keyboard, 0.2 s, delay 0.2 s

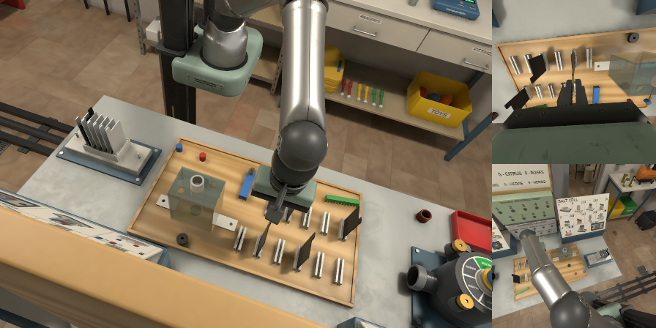R 136 593 306, 0 100 0, -96 0 29, 6. Base. Camera 757, 10 81 58, 99 -13 0

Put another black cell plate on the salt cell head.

> a1 f7 z16
